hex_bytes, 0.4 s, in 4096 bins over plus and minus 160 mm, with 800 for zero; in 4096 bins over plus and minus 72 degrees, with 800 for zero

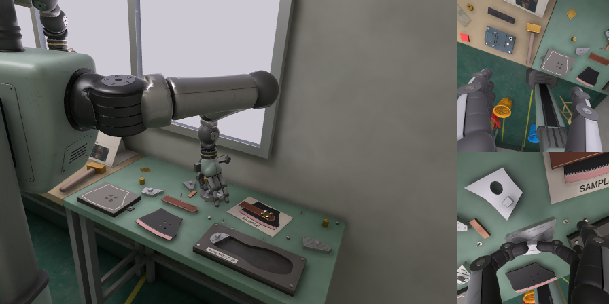R -23 626 977, 6 100 -8, 64 -10 -76, 11, tips 0 -16 129, 23 79 144, 0 13 130, -23 79 144. L -553 307 1068, 0 100 0, 98 0 -19, 126, tips 0 76 145, 23 -74 147, 0 -74 147, -23 -74 147. Base. Camera 701, 3 42 91, 100 -8 0

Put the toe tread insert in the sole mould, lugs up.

832BCF8607FC7D99B4FFF8008008008008008008008008008008008007FF8067FF803800800000800800800800800800800800800800800800800800800
